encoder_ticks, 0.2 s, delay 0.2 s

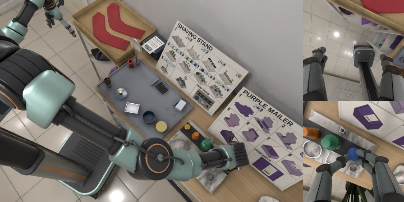R joints -11 62 42 89 -54 24, 282 -749 129, 20 -1 -98, 21 -98 5, 10, tips 0 -16 144, 12 14 146, -12 10 146. L joints 14 -1 92 -1 -106 90, 491 230 189, 0 0 -100, 0 -100 0, 126, tips 0 75 145, 12 -74 147, -12 -74 147. Torso joints 918. Base. Camera 6 -569 1032, 36 20 -91, 47 -88 0
1921,2754,2528,3065,1433,2323,10,0,-16,144,12,14,146,-12,10,146,2211,2037,3094,2037,839,3072,126,0,75,145,12,-74,147,-12,-74,147,918,0,0,2048

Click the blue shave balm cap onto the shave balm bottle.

1947,2733,2482,3085,1440,2268,0,0,-3,139,12,3,142,-12,0,142,2212,2036,3092,2036,840,3072,126,0,75,145,12,-74,147,-12,-74,147,918,0,0,2048
